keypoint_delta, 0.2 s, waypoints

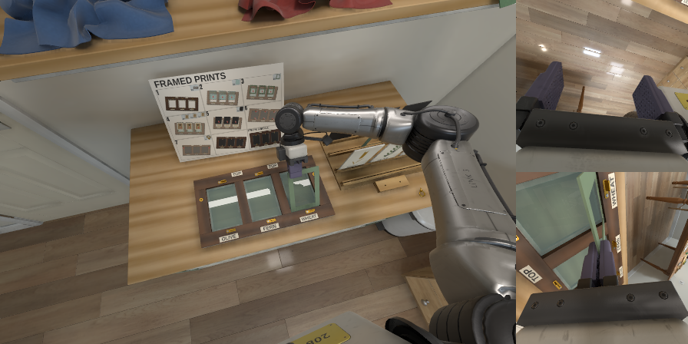R 116 573 252, 16 77 -62, 18 -64 -75, 1. L -377 240 -133, 0 100 0, 94 0 34, 94. Base. Head -20 66. Camera 1522, 0 91 41, 100 0 0

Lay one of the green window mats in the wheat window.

R502505500493515518503483481 L500500500 B500500500
